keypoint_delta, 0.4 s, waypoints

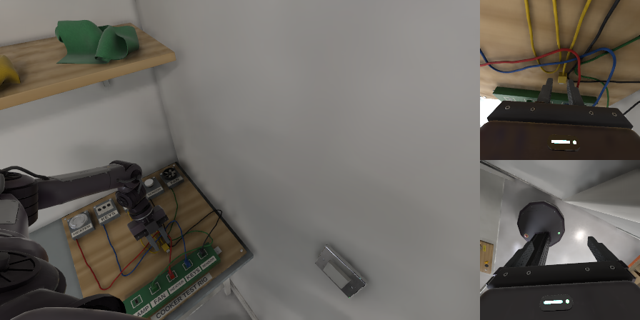R 247 691 -62, 0 100 0, 92 0 -39, 110. L -266 761 349, 30 90 -33, 74 0 67, 29. Base. Head 23 46. Camera 795, 0 72 70, 100 0 0

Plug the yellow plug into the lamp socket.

R500500500500500499500500500 L505513501499501501499501501 B500500500
